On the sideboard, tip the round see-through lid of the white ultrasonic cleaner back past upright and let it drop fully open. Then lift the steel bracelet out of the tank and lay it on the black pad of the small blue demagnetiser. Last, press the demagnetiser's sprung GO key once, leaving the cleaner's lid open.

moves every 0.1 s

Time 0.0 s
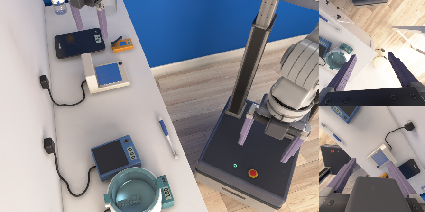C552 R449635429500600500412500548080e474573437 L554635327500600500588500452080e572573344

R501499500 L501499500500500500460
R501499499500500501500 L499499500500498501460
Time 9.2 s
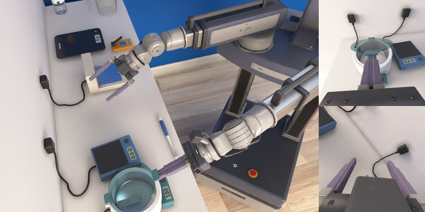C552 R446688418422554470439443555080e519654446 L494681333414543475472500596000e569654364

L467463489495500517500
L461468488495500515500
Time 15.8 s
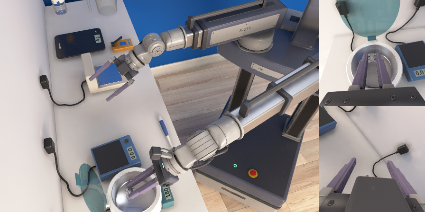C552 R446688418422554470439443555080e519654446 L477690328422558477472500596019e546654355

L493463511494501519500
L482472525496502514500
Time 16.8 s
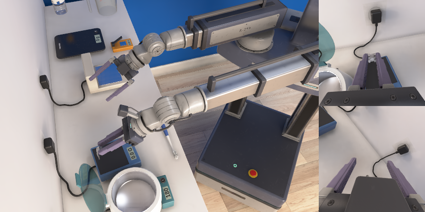C552 R446688418422554470439443555080e519654446 L454690360419557486483501599019e528654378

L494514510502503492500
hold
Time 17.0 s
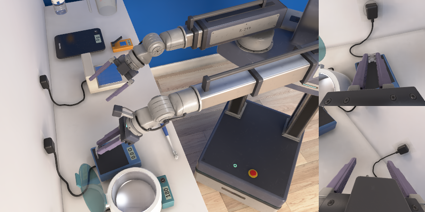C552 R446688418422554470439443555080e519654446 L452694363423563489486500599019e524654379

L500502500500500498500
hold
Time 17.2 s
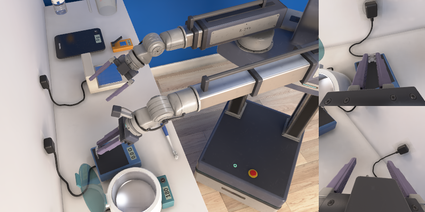C552 R446688418422554470439443555080e519654446 L452694363424564489486500599019e523654379

hold
hold
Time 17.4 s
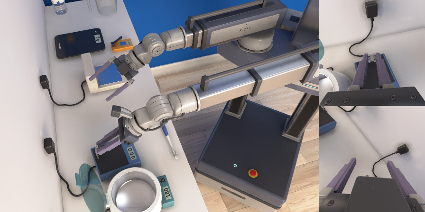C552 R446688418422554470439443555080e519654446 L452694363424564489485500599019e523654379

L503501500500500499500
L505504501501500497500
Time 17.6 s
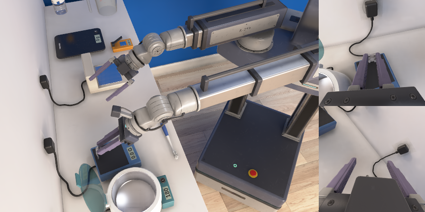C552 R446688418422554470439443555080e519654446 L452694363424564489485500599019e523654379

L509508502501500495500
L513511502501500493500
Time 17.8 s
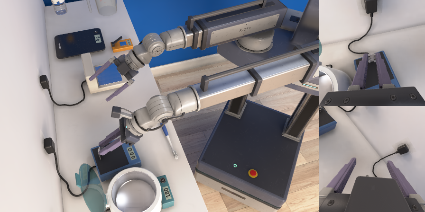C552 R446688418422554470439443555080e519654446 L454696364427568489485500599019e523654379

L517511502501500492500
L519511503502500492500
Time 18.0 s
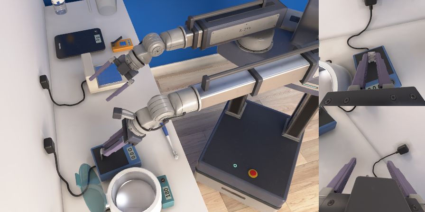C552 R446688418422554470439443555080e519654446 L457699364431571490485500599019e524654379

L518511502502500492500
L515512502502500491500
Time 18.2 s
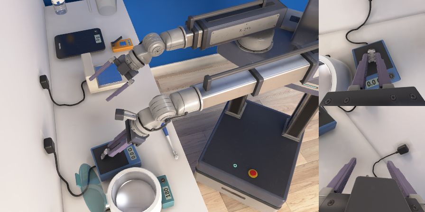C552 R446688418422554470439443555080e519654446 L460701365435575491485500599019e525654379

L512512501501500490500
L510512501501500490500
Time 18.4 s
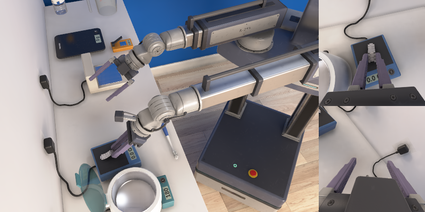C552 R446688418422554470439443555080e519654446 L462704365440579491485500599019e524654379

L507510500501500491500
L505509500502500492500
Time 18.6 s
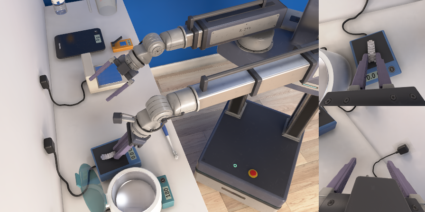C552 R446688418422554470439443555080e519654446 L463706365444583492485500599019e522654379

L503506500501500494500
L502504500501500496513
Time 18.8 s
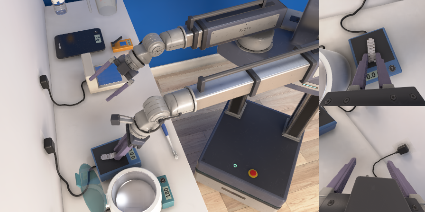C552 R446688418422554470439443555080e519654446 L464707365448585492485500599019e521654378

hold
hold
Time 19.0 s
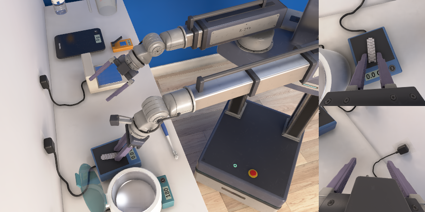C552 R446688418422554470439443555080e519654446 L464708365449585493485500599028e520654378

hold
hold
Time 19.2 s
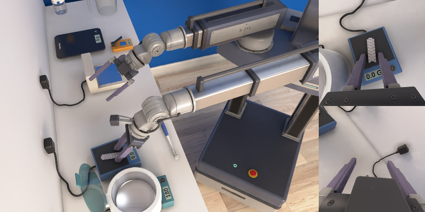C552 R446688418422554470439443555080e519654446 L464708365449585493485500599032e520654378

hold
L501497501499500502500
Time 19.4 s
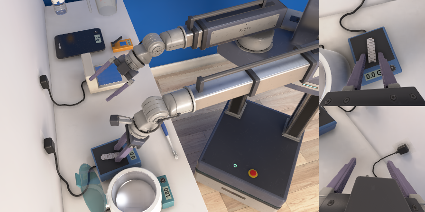C552 R446688418422554470439443555080e519654446 L464708365449585493485500599032e520654378

L501494502499500504500
L502489504499501508500
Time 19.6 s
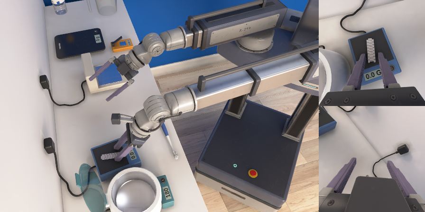C552 R446688418422554470439443555080e519654446 L464706366446584492485500599032e521654379

L504484507498501511468
L508480514497501514500
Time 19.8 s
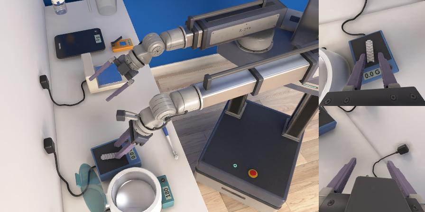C552 R446688418422554470439443555080e519654446 L464704366441580492486500599032e525654380

L510476522497500516500
L512475526498500516500
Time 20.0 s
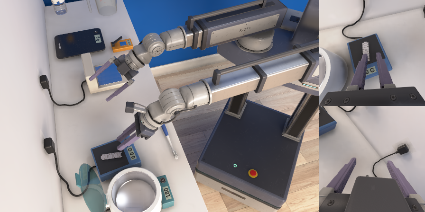C552 R446688418422554470439443555080e519654446 L467699372431572490486501599017e532654385

L511477525498500514500
L509482519499500510500
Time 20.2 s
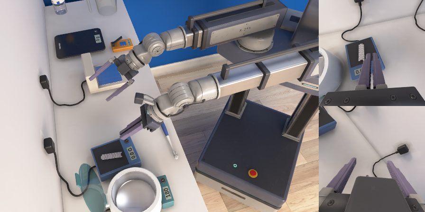C552 R446688418422554470439443555080e519654446 L468696375427567489486500599004e538654390

L505488512499500507500
L503493506
